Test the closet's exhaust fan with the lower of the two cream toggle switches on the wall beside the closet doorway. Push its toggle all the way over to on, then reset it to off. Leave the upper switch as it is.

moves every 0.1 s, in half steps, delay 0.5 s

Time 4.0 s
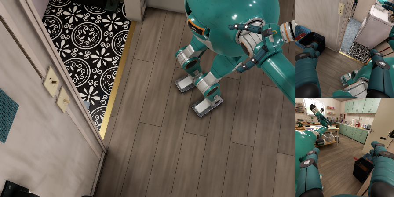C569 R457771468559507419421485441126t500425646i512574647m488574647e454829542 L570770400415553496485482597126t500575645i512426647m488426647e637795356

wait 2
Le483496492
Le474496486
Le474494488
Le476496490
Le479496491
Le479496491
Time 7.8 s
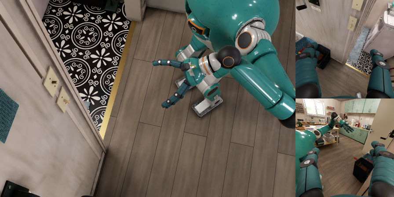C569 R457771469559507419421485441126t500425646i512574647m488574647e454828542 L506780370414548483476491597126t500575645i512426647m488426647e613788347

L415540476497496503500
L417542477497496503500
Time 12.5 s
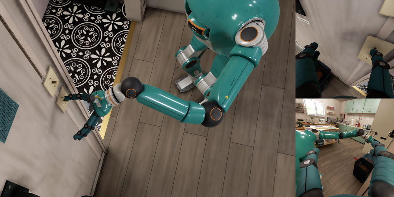C569 R457771468559507419421485441126t500425646i512574647m488574647e454829542 L433802348413539469466500594126t500575646i512426647m488426647e551808355

L498516501
hold
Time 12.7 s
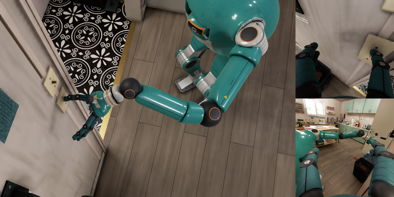C569 R457771468559507419421485441126t500425646i512574647m488574647e454829542 L431804348413539469466500594126t500575646i512426647m488426647e550809355

hold
hold
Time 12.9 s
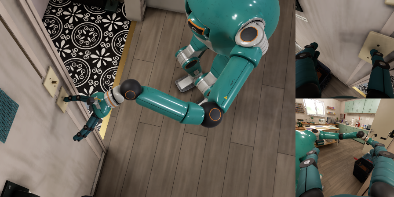C569 R457771468559507419421485441126t500425646i512574647m488574647e454828542 L432806349413539469466499594126t500575645i512426647m488426647e551811355

L508502498
L521496501
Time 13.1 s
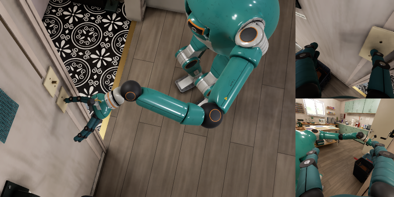C569 R457771468559507419421485441126t500425646i512574647m488574647e454829542 L432808349413539469466499594126t500576645i512426647m488426647e551812355

L536490509
L546484518
L559478527
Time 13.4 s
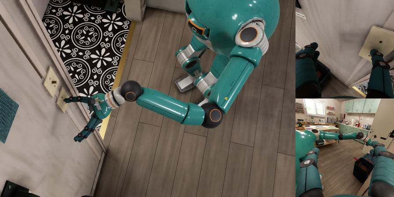C569 R457771468559507419421485441126t500425646i512574647m488574647e454829542 L432808349413539469466499594126t500575645i512426647m488426647e551812355

L567476534
L565478534
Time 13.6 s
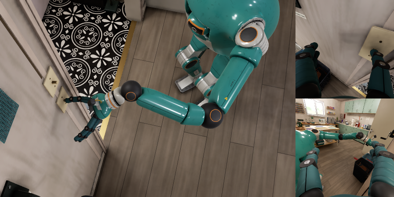C569 R457771468559507419421485441126t500425646i512574647m488574647e454829542 L432808349413539469466499594126t500575645i512426647m488426647e552812355

L559480534
L545484527
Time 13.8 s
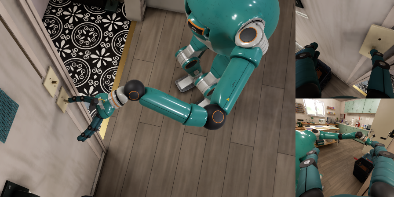C569 R457771468559507419421485441126t500425646i512574647m488574647e454829542 L436808349413539469466499594126t500575645i512426647m488426647e555812353

L532488518
L515496510
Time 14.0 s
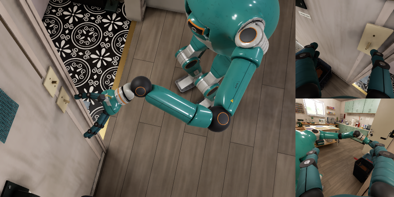C569 R457771468559507419421485441126t500425646i512574647m488574647e454829542 L442805352413539469466500594126t500575645i512426647m488426647e559812351

L505500503
hold
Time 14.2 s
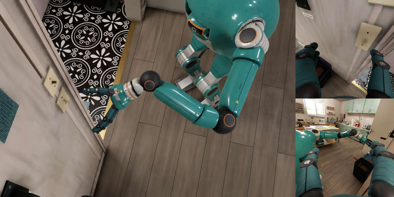C569 R457771468559507419421485441126t500425646i512574647m488574647e454829542 L449803356413539469466500594126t500575645i512426647m488426647e563811349

hold
hold
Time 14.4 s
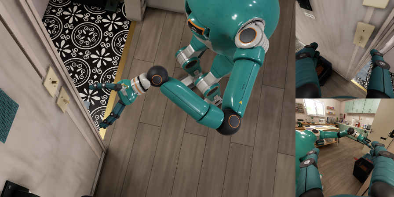C569 R457771468559507419421485441126t500425646i512574647m488574647e454829542 L455801359413539469466500594126t500575645i512426647m488426647e566810348

hold
hold
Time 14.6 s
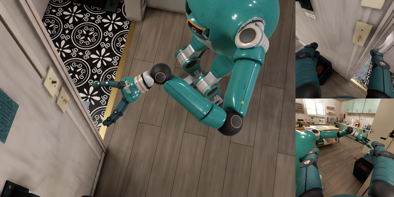C569 R457771468559507419421485441126t500425646i512574647m488574647e454829542 L457800361413539469466500594126t500575645i512426647m488426647e567809347

hold
hold
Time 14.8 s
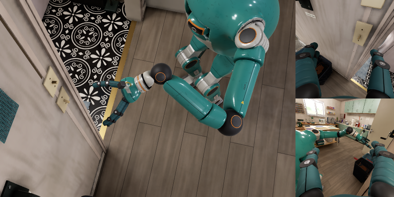C569 R457771468559507419421485441126t500425646i512574647m488574647e454829542 L457800361413539469466500594126t500575645i512426647m488426647e567809347

hold
hold
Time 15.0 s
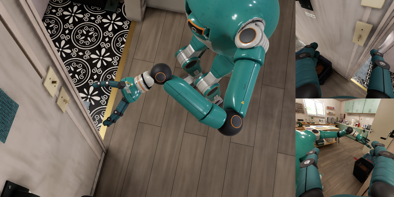C569 R457771468559507419421485441126t500425646i512574647m488574647e454829542 L457800361413539469466500594126t500575645i512426647m488426647e567809347

hold
hold
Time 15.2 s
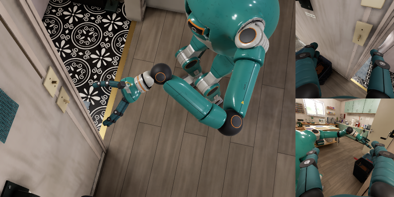C569 R457771468559507419421485441126t500425646i512574647m488574647e454829542 L457800361413539469466500594126t500575645i512426647m488426647e567809347

hold
hold
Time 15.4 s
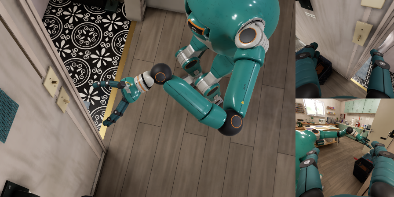C569 R457771468559507419421485441126t500425646i512574647m488574647e454829542 L457800361413539469466500594126t500575645i512426647m488426647e567809347

done
